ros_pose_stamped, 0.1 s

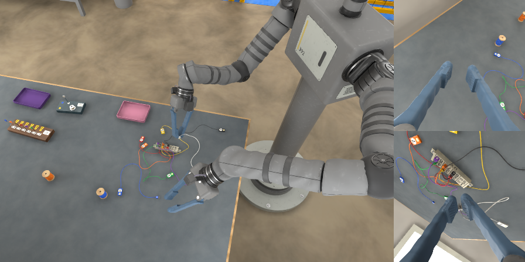R 633 18 85, 36 47 -81, -85 -19 -49, 7. L 732 319 186, 77 0 -64, 0 -100 0, 26. Camera 730 610 1016, -16 -52 -84, -95 31 -2
right_pose: {position: {x: 0.6333, y: 0.0177, z: 0.0852}, orientation: {x: -0.771, y: 0.555, z: -0.010, w: 0.312}}
right_gripper: {position: 0.0070}
left_pose: {position: {x: 0.7319, y: 0.3191, z: 0.1862}, orientation: {x: -0.906, y: 0.000, z: -0.423, w: 0.000}}
left_gripper: {position: 0.0259}

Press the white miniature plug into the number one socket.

right_pose: {position: {x: 0.6377, y: 0.0169, z: 0.0855}, orientation: {x: -0.723, y: 0.629, z: 0.022, w: 0.287}}
right_gripper: {position: 0.0071}
left_pose: {position: {x: 0.7319, y: 0.3191, z: 0.1862}, orientation: {x: -0.906, y: -0.001, z: -0.422, w: 0.000}}
